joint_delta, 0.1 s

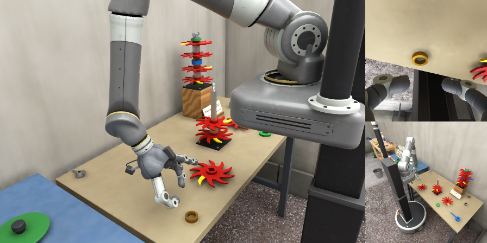R joints -37 54 0 115 -4 47 88, 289 209 83, -45 -23 -86, 34 -94 7, 48, tips 0 -37 158, 30 124 157, 0 34 160, -30 125 157. Torso joints 882. Base. Camera -100 721 601, 53 -75 -41, -83 -56 -6

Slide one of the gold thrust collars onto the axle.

R494511505500510484507501t500500500i500500500m500500500r500500500
